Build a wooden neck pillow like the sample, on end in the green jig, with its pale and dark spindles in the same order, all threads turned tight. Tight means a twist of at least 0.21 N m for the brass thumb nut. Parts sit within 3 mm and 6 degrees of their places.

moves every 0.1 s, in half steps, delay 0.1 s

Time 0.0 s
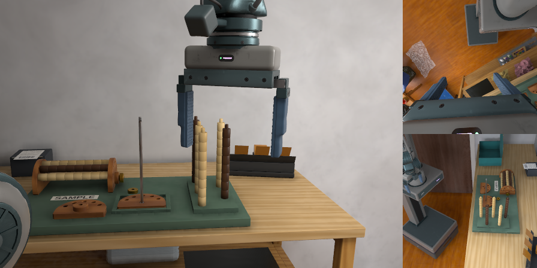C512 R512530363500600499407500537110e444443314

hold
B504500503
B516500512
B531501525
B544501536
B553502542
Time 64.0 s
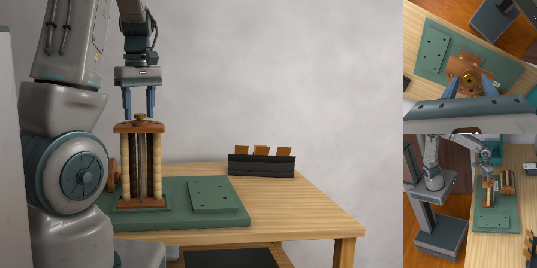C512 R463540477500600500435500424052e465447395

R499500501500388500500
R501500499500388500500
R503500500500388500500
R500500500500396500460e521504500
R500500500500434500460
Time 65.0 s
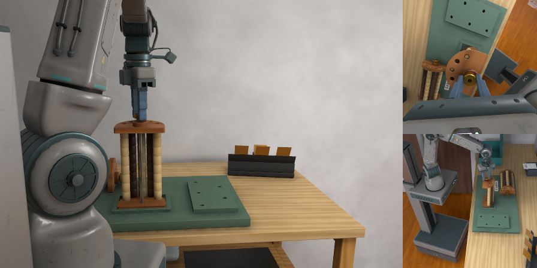C512 R463540477500600500550500414028e469447395

R500500500500608500500
R500500500500612500500
R500500500500614500500
R501500499501614501500
R501500499501612501500
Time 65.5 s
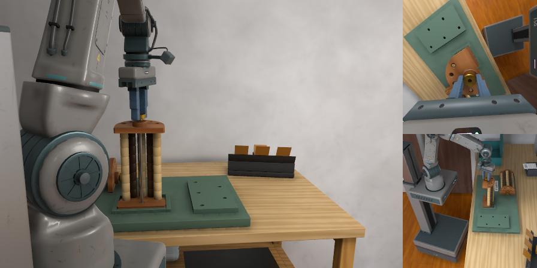C512 R463540477500600500449500414028e464447395

R500500500500612500500
R500500500500612500500
R500500500501612501500
R499500499501612501500
R499500499501614501500
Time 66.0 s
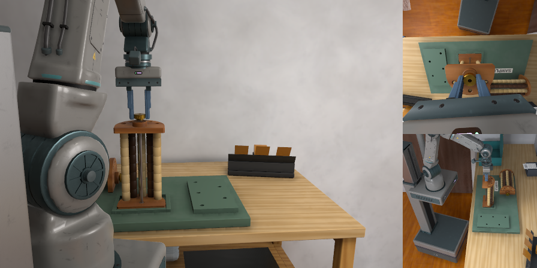C512 R463540477500600500400500502028e461446395

R497500500500614503500
R497500500500612503500
R497500500500612503500
R497500500501614501500
R499500501501614501500
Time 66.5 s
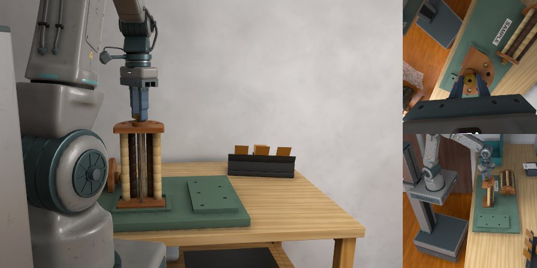C512 R463540477501600500453501588028e459446396

R500500500501612501500
R500500500501612501500
R497500500501612501500
R497500500501612501500
R500500500501612501500
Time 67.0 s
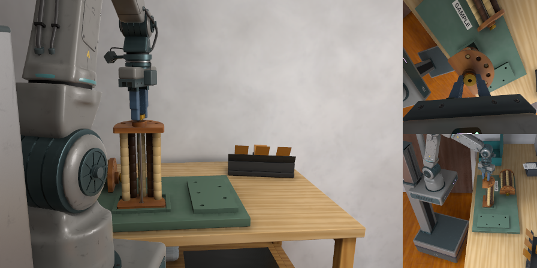C512 R463540477500600500554500584028e457446396

R500500500501614501500
R499500501500606500500
R499500501500566500500
hold
hold
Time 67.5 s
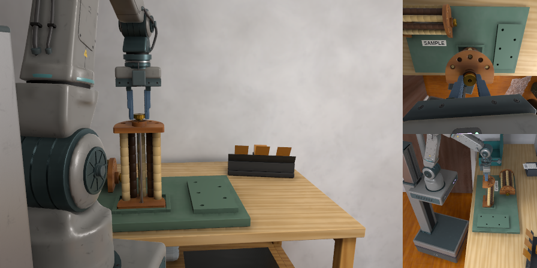C512 R463540477500600500598500518028e456446396

R500500500500500500500
hold
hold
R500500500500500500510
R500500500500500500508
hold
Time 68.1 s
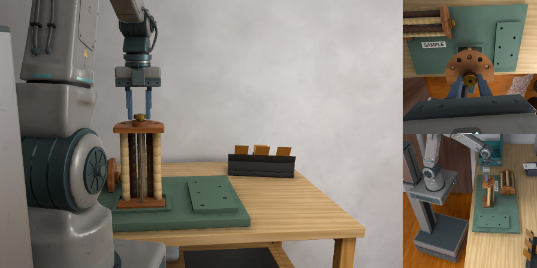C512 R463540477500600500598500518037e456446396

hold
R501500499500492500516
R501500499500452500500e510500499
R500500500500410500500
R501500501500390500500
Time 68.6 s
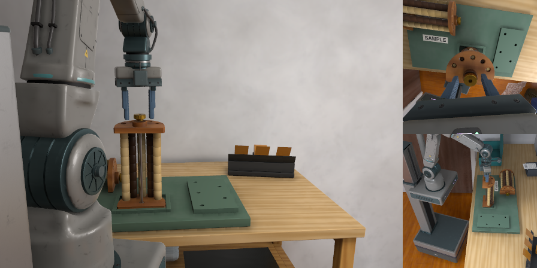C512 R463540477500600500587500550052e457446396

R499500501500386500500
R500500500500386500500
R501500499501386499500
R500500500501384499500
R500500500499384499500
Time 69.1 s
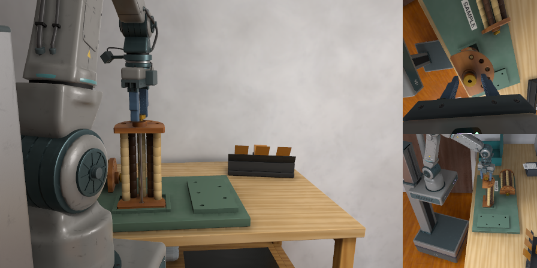C512 R463540477500600501497499600052e459446395

R500500500499384499500
R500500500500386500500
R499500499500386500500
R500500500499386499500e516502499
R500500500499386499500
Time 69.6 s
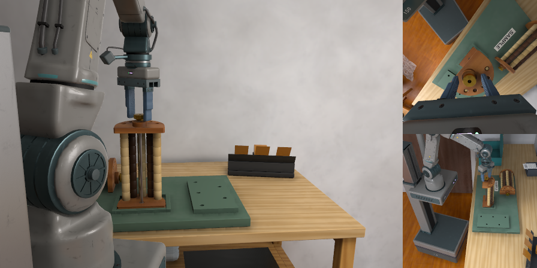C512 R462540477500600500410500544052e461446395

R501500499500386500500
R500500500500384500500
R500500500499384499500
R500500500499386499500
R500500500500386500500
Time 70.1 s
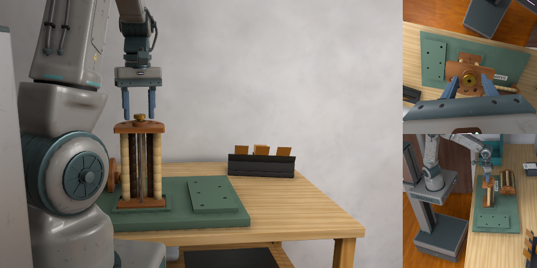C512 R462540477500600500419500442052e464447395

R500500500500386500500
R500500500500386500500
R500500500500384500500e518502500
R500500500501384499500
R503500500501386499500
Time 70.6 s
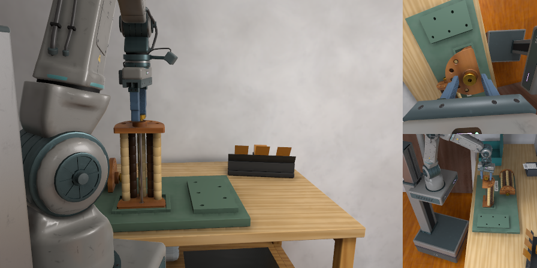C512 R463540477500600500513500401052e467447395

R500500500499394499460
R500500500499434499460
R500500500500476500462
hold
R499500501500508500500
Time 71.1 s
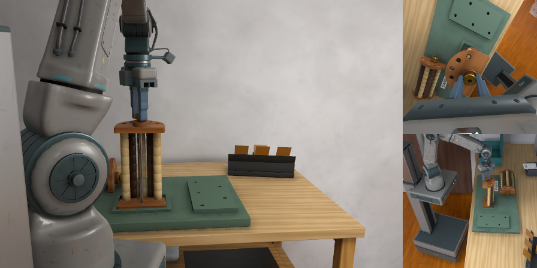C512 R463540477500600500560500420028e469447395

R500500500500548500500
R500500500501592501500
R500500500501612501500
R500500500501614501500
R500500500501616501500
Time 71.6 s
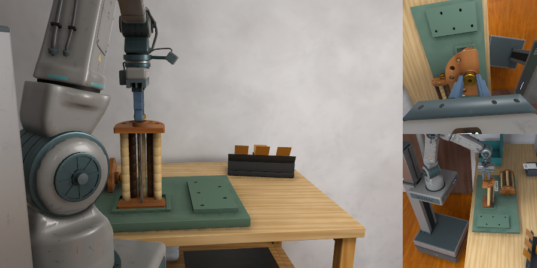C512 R463540477500600500497500400028e467447395

R500500500501616501500
R500500500501616501500
R500500500501614501500
R500500500501614501500
R499500501501616501500
